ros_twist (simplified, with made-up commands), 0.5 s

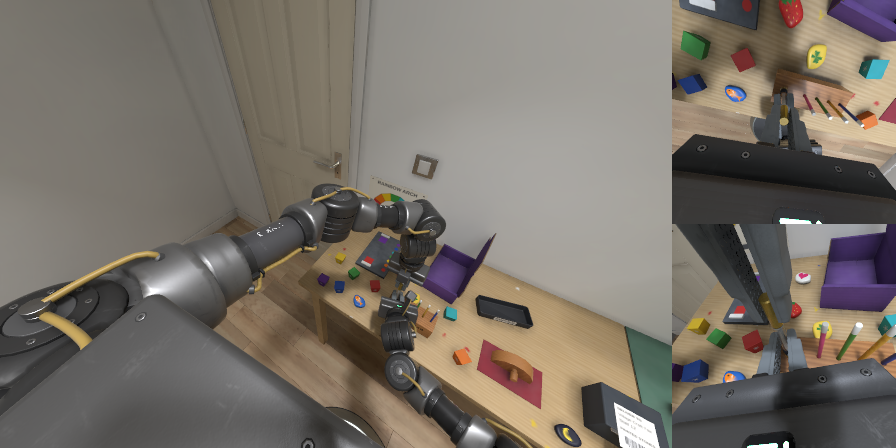R 560 27 107, 85 15 -50, 18 -98 0, 11. L 563 28 167, 0 0 -100, -10 -100 0, 12. Base. Camera 122 38 827, 63 33 -70, 47 -88 0

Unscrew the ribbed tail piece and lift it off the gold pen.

right_twist: {linear: {x: 0.000, y: 0.000, z: 0.000}, angular: {x: 0.00, y: 0.00, z: 0.00}}
right_gripper: {position: 0.006}
left_twist: {linear: {x: 0.000, y: 0.000, z: 0.001}, angular: {x: 0.00, y: -0.01, z: -0.25}}
left_gripper: {position: 0.027}
cmd_vel: {linear: {x: 0.000, y: 0.000}, angular: {z: 0.000}}
